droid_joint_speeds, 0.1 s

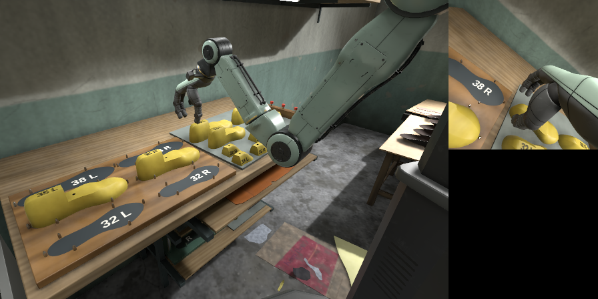R joints -32 21 114 -2 -99 2, 561 310 127, 0 -1 -100, 87 48 0, 61, tips 19 16 148, 31 96 150, 8 96 150, -13 49 80. Torso joints 662. Base. Camera -256 448 444, 83 -28 -48, -31 -95 2

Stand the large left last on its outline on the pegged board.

[0.52, 0.10, -0.20, 0.34, 0.07, -0.37, 0.47, 0.000, 0.000, 0.000, 0.000, 0.000, 0.000, 0.000, 0.000, 0.000, 0.000, 0.000, 0.000, 0.000, 0.000, 0.000, 0.00]
